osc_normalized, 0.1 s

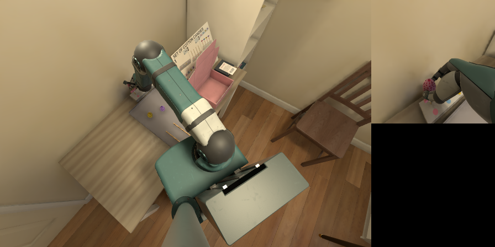R 732 142 138, 34 54 -77, 85 -52 1, 16, tips 16 24 124, 16 66 126, 6 44 67. Base. Head -30 66. Camera -8 144 943, 36 -20 -91, -49 -87 0

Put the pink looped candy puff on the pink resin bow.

[0.000, -0.006, -0.019, 0.000, 0.000, 0.000, 0.97, 0.000, 0.000, 0.000, 0.000, 0.000, 0.000, 0.000, 0.000, 0.000, 0.000, 0.000, 0.000, 0.000, 0.000]
